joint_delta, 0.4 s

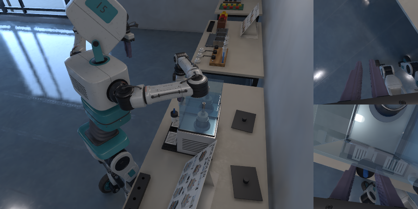R joints 99 42 -99 105 96 -85 111, 448 -178 978, 0 0 -100, -75 -66 0, 42. L joints 114 60 -94 106 106 -102 -133, 420 300 1100, 0 0 -100, 0 -100 0, 16. Torso joints 398. Base. Camera -328 -938 1809, 47 61 -63, 76 -65 -6

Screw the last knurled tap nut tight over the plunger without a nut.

R511497485499507506648495 L500500500500500500501500 B500500500
